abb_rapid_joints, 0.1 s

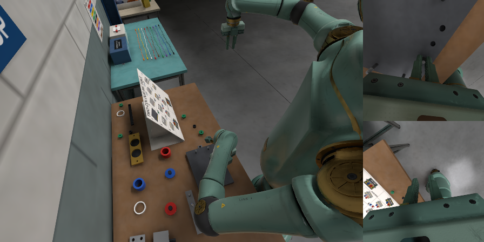R joints 90 72 -83 80 128 -117 106, 442 -523 321, 0 0 -100, -87 -50 0, 23. L joints 47 21 -91 103 77 -101 84, 287 45 32, -1 1 -100, -54 -84 0, 9. Torso joints 485. Base. Camera 227 429 806, 35 -55 -76, -89 -44 -10
T_ROB_R: MoveAbsJ [90.2,72.5,-83.1,79.9,127.9,-117.1,106.5], vmax, fine, tool0;
T_ROB_R: g_MoveTo 23.5;
T_ROB_L: MoveAbsJ [47.0,20.8,-91.4,103.2,76.6,-101.5,84.5], vmax, fine, tool0;
T_ROB_L: g_MoveTo 8.6;
Set_torso [484.8];
Set_base [0.0,0.0,0.0];

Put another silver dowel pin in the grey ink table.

T_ROB_L: MoveAbsJ [47.0,20.9,-91.4,103.3,76.5,-101.5,84.5], vmax, fine, tool0;
T_ROB_L: g_MoveTo 23.6;
Set_base [0.0,0.2,0.0];
